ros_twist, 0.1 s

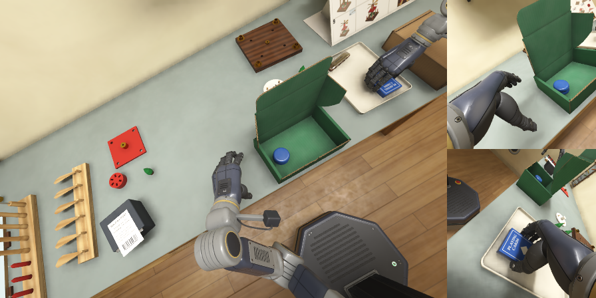R 571 -327 821, 0 0 -100, -3 100 0, 62, tips 16 8 125, 21 85 126, 4 85 125, -12 84 122, -28 82 109. L 499 263 927, 16 -34 -93, -93 26 -25, 96, tips 16 12 123, 21 -106 124, 4 -106 125, -13 -107 122, -28 -103 103. Base. Camera 362 285 1484, 39 -1 -92, -45 -87 -18

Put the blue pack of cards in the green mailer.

right_twist: {linear: {x: 0.001, y: -0.003, z: 0.096}, angular: {x: 0.00, y: 0.00, z: 0.00}}
right_gripper: {position: 0.047}
right_thumb: {thumb_x: 0.000, thumb_y: 0.000, thumb_z: 0.000}
right_index: {index_x: 0.000, index_y: 0.000, index_z: 0.000}
right_middle: {middle_x: 0.000, middle_y: 0.000, middle_z: 0.000}
right_ring: {ring_x: 0.000, ring_y: 0.000, ring_z: 0.000}
right_little: {little_x: 0.000, little_y: 0.000, little_z: 0.000}
left_twist: {linear: {x: 0.000, y: 0.000, z: 0.000}, angular: {x: 0.00, y: 0.00, z: 0.00}}
left_gripper: {position: 0.096}
left_thumb: {thumb_x: 0.000, thumb_y: 0.000, thumb_z: 0.000}
left_index: {index_x: 0.000, index_y: 0.000, index_z: 0.000}
left_middle: {middle_x: 0.000, middle_y: 0.000, middle_z: 0.000}
left_ring: {ring_x: 0.000, ring_y: 0.000, ring_z: 0.000}
left_little: {little_x: 0.000, little_y: 0.000, little_z: 0.000}
cmd_vel: {linear: {x: 0.000, y: 0.000}, angular: {z: 0.00}}
